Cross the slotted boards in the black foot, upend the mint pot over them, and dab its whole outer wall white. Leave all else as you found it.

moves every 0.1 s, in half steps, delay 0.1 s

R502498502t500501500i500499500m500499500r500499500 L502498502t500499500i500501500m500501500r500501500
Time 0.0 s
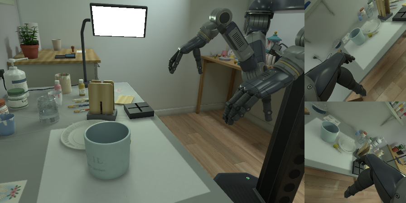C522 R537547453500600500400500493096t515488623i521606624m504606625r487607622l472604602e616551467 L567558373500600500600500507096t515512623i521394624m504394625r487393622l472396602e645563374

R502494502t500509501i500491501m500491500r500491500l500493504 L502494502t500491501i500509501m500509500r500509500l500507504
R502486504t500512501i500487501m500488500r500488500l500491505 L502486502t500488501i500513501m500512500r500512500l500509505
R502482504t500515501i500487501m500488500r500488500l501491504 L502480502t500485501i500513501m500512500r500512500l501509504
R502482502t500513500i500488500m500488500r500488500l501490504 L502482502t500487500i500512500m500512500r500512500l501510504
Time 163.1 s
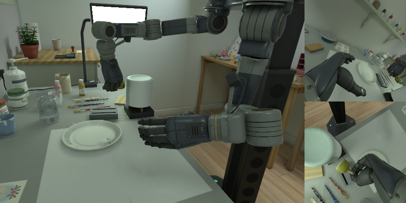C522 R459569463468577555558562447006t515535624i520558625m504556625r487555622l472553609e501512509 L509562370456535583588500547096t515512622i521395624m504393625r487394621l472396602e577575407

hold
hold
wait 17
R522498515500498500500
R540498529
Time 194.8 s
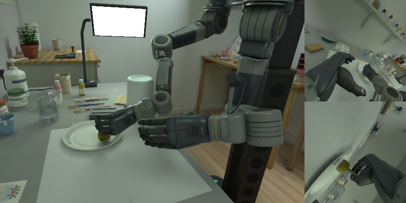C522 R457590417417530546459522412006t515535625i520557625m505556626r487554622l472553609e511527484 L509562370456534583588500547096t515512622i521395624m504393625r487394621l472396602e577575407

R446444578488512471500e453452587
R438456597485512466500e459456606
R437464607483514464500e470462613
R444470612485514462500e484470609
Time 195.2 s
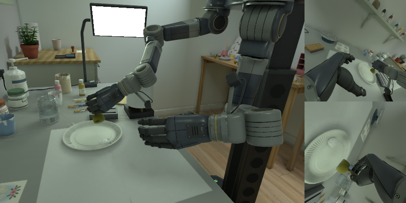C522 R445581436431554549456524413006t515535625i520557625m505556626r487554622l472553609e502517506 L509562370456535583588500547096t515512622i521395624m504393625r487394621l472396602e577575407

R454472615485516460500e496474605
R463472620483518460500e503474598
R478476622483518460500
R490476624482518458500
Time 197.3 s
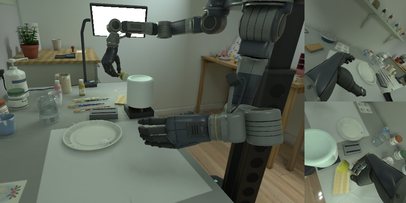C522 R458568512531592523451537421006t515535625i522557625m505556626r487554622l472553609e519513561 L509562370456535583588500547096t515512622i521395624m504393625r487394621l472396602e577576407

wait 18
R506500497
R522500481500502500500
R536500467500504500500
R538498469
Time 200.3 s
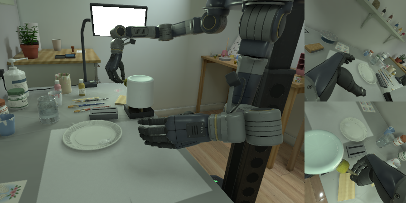C522 R465575506532592523450537422006t516535625i522557625m503556626r488554622l472553609e521517562 L509562370456535583588500547096t515512622i521395624m504393625r487394621l472396602e577575407

R491502509
R489524509
R496544502
R509532493
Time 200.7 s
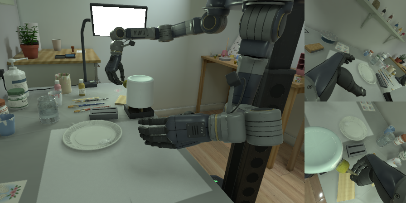C522 R463580507532592523450537422006t516535625i522557625m503556626r488554622l472553609e521520561 L509562370456535583588500547096t515512622i521395624m504393625r487394621l472396602e577575407

R517508490
R506498499
R491502509
R489524509
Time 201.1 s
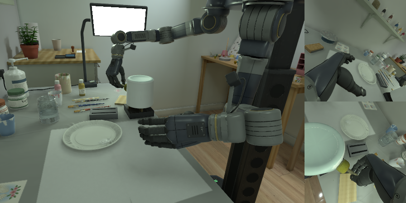C522 R464582507532592523450537422006t516535625i522557625m503556626r488554622l472553609e521521561 L509562370456535583588500547096t515512622i521395624m504393625r487394621l472396602e577575407

R498544502e497514492
R511532493e502510498
R517508490
R506496499
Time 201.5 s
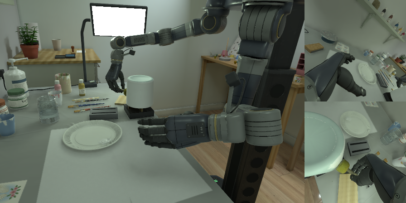C522 R464588506532592523450537422006t516535625i522557625m503556626r488554622l472553609e522523561 L509562370456535583588500547096t515512622i521395624m504393625r487394621l472396602e577575407

R491502509
R489524509t501519493
R497544504
R511532493
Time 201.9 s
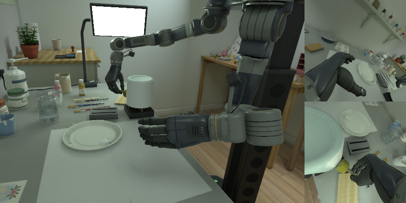C522 R463593508532592523450537422006t516535625i522557625m503556626r488554622l472553609e522526559 L509562370456535583588500547096t515512622i521395624m504393625r487394621l472396602e577575407

R517508488
R499496504
R474494517502500502500
R455482498508492513500e471476480
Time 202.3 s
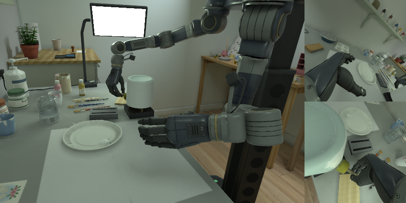C522 R462594508532592523449537422006t515535625i522557625m503556626r488554622l472553609e521526558 L510562370456535583588500547096t515512622i521395624m504393625r487394621l472396602e577575407

R447466463514484526500
R453458421519478538500
R465460390522474544500
R479470372522474548500e454468439
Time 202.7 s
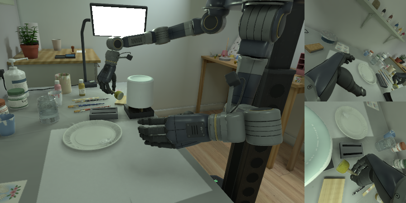C522 R450586494504592538453535419006t515535625i522557625m503556626r488554622l472553609e513520550 L509562370456535583588500547096t515512622i521395624m504393625r487394621l472396602e577575407

R491478366521476550500e457474431
R503488365518476548500e461486420
R513496365516476548500e466496410
R519504366516478548500e472506397
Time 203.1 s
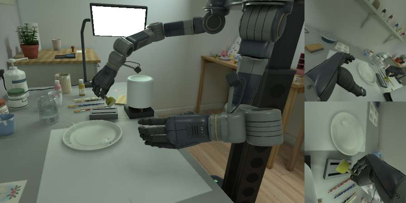C522 R448583465464580548456531416006t515535625i522557625m503556626r488554622l472553609e504516533 L509562370456535583588500547096t515512622i521395624m504393625r487394621l472396602e577575407

R525510368516480548500e481514382
R530514371517482550500
R532518373515482551500
R536524376515484551500e526538357
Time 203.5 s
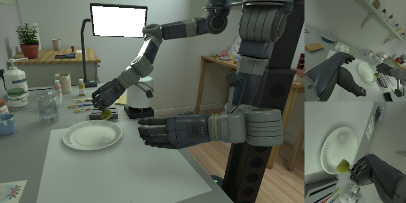C522 R452585439435558549458526413006t515535625i522557625m503556626r488554622l472553609e502518513 L509562370456535583588500547096t515512622i521395624m504393625r487394621l472396602e577575407

R537528384514488549500e544538357
R529532416511490537500e548538389
R518538451507494523500
R506540483504498512500
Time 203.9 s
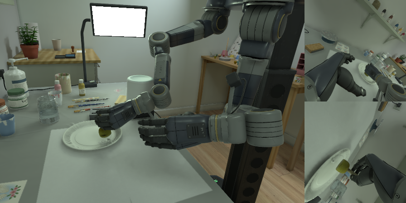C522 R458590417417531547458521412006t515535625i522557625m503556626r488554622l472553609e510527485 L509562369455534583588500547096t515512622i521395624m504393625r487394621l472396602e577575407

R502536500
R501520504
hold
hold
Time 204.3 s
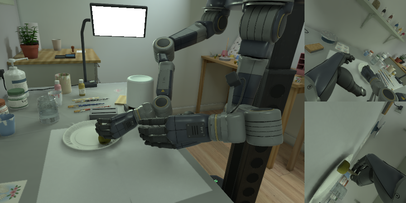C522 R459596415416528547458521412006t515535625i522557625m503556626r488554622l472553609e515532479 L509562370456535583588500547096t515512622i521395624m504393625r487394621l472396602e577575407

R501502504500500500500
hold
hold
hold
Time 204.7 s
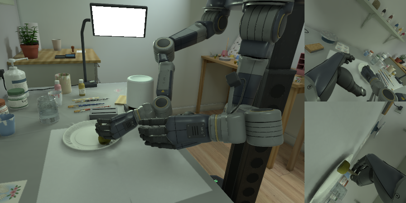C522 R459597415416528547458520412006t515535625i522557625m503556626r488554622l472553609e515532479 L509562370456535583588500547096t515512622i521395624m504393625r487394621l472396602e577575407

hold
hold
Rm501496498
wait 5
R502480504
R501460508500502498500
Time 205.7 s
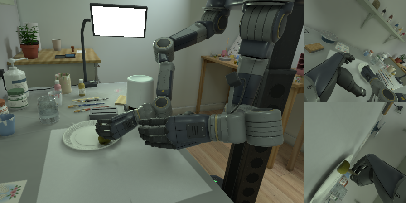C522 R459596415416528546458520412006t515535625i522557625m504556626r488554622l472553609e515531480 L509562370456535583588500547096t515512622i521395624m504393625r487394621l472396602e577575407

R492454531491506491500
R485458558481514480500e458470566
R478466592474522469500e455468601
R475470616469526462500e462476628
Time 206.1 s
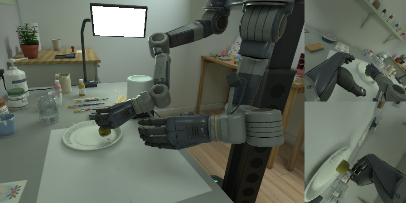C522 R457588424423541549454517413006t515535625i522557625m504556626r488554622l472553609e506525495 L509562370456534583588500547096t515512622i521395624m504393625r487394621l472396602e577575407

R473472631468530458500e476480642
R473472635468530456500e492482642
R475472636470530456500e508482638
R480474638472530455500e523486630
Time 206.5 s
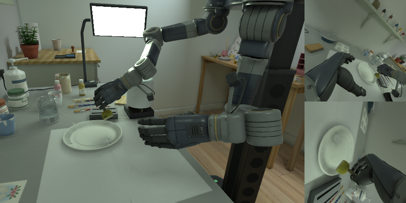C522 R452584448448569550442514420006t515535625i522557625m504556626r488554622l472553609e503522518 L509562370456535583588500547096t515512622i521395624m504393625r487394621l472396602e577575407

R484474637474528457500e534488619
R488476639476528457500e537488602
R492474640478530456500e542488589
R500476639480530456500e542492573
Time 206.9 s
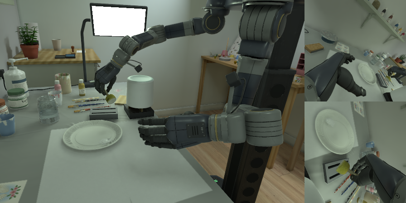C522 R450580478484590541431520430006t515535625i522557625m504556626r488554622l472553609e510519545 L509562370456535583588500547096t515512622i521395624m504393625r487394621l472396602e577575407

R516474635482530458500e543492565
R531474629482530458500e544494559
R557472616485532460500e548494556
R577470597487530461500e551498552
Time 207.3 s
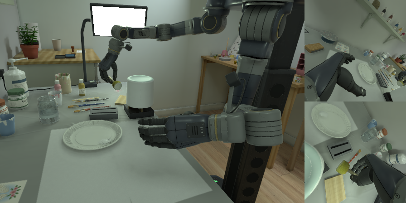C522 R455574510526593525425535444006t515535625i522557625m504556626r488554622l472553609e523517564 L509562370456535583588500547096t515512622i521395624m504393625r487394621l472396602e577576407

R579474564490526467500e546498542
R569482533493520475500e534496530
R542490513498510486500e518500514
Re502500502
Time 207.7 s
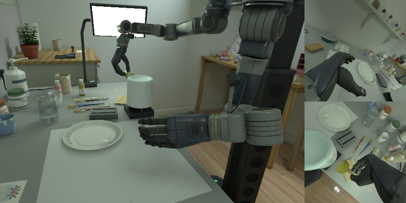C522 R471568522548587511425548454006t515535625i522557625m504556626r488554622l472553609e531517571 L509562370456535583588500547096t515512622i521395624m504393625r487394621l472396602e577575407

hold
hold
R502500500
hold
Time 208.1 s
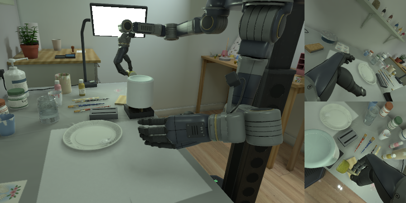C522 R472569522549586512425548454006t515535625i522557625m504556626r488554622l472553609e531516571 L509562370456535583588500547096t515512622i521395624m504393625r487394621l472396602e577576407

R504500499500502500500
hold
hold
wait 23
R512498480500498502500
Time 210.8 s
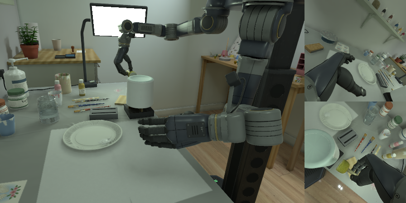C522 R472569522549586511425549455006t515535625i522557625m504556626r488554622l472553609e531517571 L509562370456535583588500547096t515512622i521395624m504393625r487394621l472396602e577576407

R521498461
R521498459
R514498472
R503500496
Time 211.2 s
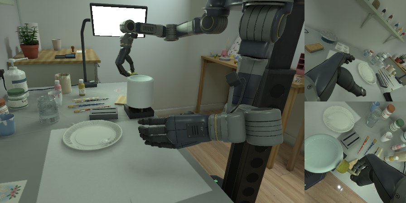C522 R475568515548587512425548454006t515535625i522557625m504556626r488554622l472553609e530517570 L509562370456535583588500547096t515512622i521395624m504393625r487394621l472396602e577576407

R496504513t503519493r500496498
R496524513
R501544504e504516498
R507532491
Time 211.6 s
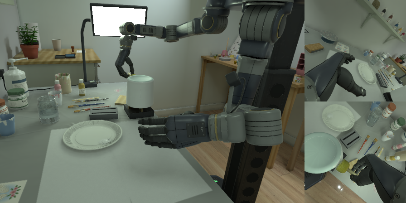C522 R475574516549587512425548454006t516535625i522557625m504556625r487553621l472553609e531520570 L509562370456535583588500547096t515512622i521395624m504393625r487394621l472396602e577575407

R510508485m500497499r500498499
R503498496
R496502513
R494524515
